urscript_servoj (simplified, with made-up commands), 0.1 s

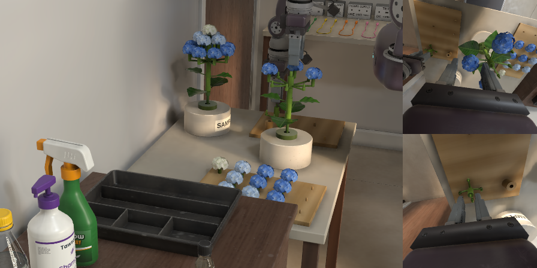R joints 14 53 29 83 0 15 -14, 441 -283 805, -1 0 -100, 0 100 0, 26. L joints -39 23 23 100 3 32 36, 356 -60 996, 0 -4 -100, 0 100 -4, 54. Torso joints 774. Base. Camera 88 1640 1446, 28 -89 -37, -95 -30 2
right: servoj([0.2410, 0.9172, 0.5091, 1.4518, -0.0041, 0.2689, -0.2364])
right: rq_move(185)
left: servoj([-0.6824, 0.4074, 0.4026, 1.7540, 0.0549, 0.5518, 0.6366])
left: rq_move(109)
set_torso([0.774])
set_base([0.000, 0.000, 0.0000])

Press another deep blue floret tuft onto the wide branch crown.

right: servoj([0.2407, 0.9177, 0.5087, 1.4511, -0.0048, 0.2696, -0.2354])
left: servoj([-0.6707, 0.3675, 0.3856, 1.7693, 0.0522, 0.5955, 0.6278])
